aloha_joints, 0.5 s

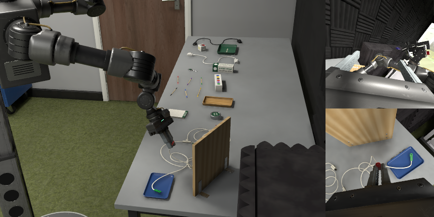R joints 75 25 -118 87 -76 -39 39, 535 -341 138, 28 -46 -84, -85 -52 0, 9. L joints 79 15 -40 135 -60 -26 -54, 400 -87 703, 25 -97 -7, -95 -25 16, 110. Torso joints 923. Camera 28 -1575 1039, 32 82 -48, 92 -38 -4
[1.372, 0.266, -0.705, 2.359, -1.042, -0.458, -0.939, 1.00, 1.303, 0.435, -2.053, 1.512, -1.318, -0.687, 0.687, 0.08, 0.923]

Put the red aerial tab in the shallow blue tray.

[1.372, 0.266, -0.705, 2.358, -1.042, -0.459, -0.940, 1.00, 1.122, 0.472, -2.133, 1.523, -1.141, -0.864, 0.656, 0.00, 0.923]
